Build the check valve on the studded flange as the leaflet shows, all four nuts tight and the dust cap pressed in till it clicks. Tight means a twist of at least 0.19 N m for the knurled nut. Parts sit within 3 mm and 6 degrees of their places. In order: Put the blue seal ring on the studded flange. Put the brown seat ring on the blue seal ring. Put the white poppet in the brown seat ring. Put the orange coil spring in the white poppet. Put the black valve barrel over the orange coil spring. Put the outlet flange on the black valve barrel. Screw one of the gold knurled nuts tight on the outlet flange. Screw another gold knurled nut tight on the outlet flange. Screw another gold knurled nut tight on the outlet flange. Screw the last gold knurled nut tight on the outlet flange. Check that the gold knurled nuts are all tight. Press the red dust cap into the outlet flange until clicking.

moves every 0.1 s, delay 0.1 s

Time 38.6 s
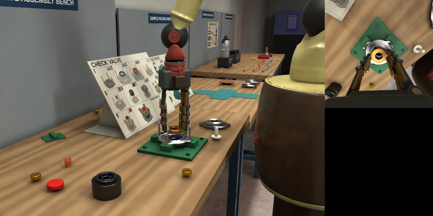C515 R509583489500600500594500535050e558421486

R500508500
R501507500
R502506500
hold
hold
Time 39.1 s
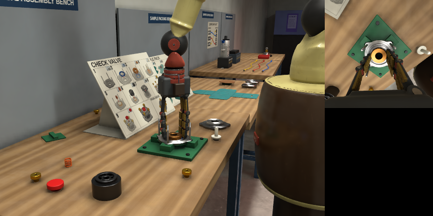C515 R509587488500600500593500536050e555423486

R501501501500500500510
hold
hold
hold
hold
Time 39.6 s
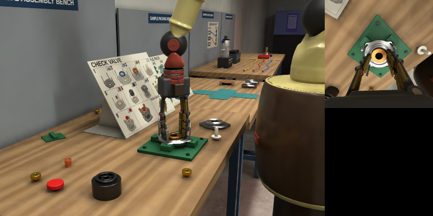C515 R509587488501600500593499536059e555424486

hold
hold
hold
R502488501
R502474501
